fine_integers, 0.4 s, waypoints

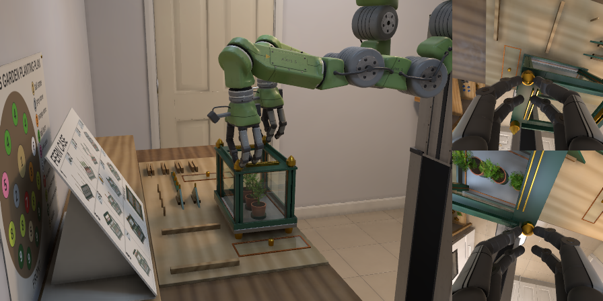R 498 -57 225, -8 -3 -100, 35 -94 1, 18, tips 19 -16 147, 18 17 147, -18 14 147, -18 -13 146. L 640 164 225, -8 -2 -100, 20 -98 1, 17, tips 19 16 147, 18 -17 147, -18 -14 146, -18 13 146. Base. Camera 942 1194 550, -23 -93 -27, -97 24 -1
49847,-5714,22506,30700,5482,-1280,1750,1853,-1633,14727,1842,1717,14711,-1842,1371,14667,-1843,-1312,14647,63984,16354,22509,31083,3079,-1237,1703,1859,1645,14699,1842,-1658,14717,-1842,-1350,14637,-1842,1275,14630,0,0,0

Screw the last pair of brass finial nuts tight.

49737,-5270,22397,31344,732,-1340,0,1852,-804,14397,1842,664,14333,-1842,529,14318,-1842,-522,14323,63989,16877,22352,31350,-1653,-1269,0,1861,857,14413,1842,-541,14335,-1842,-692,14389,-1842,608,14374,1,-1,0
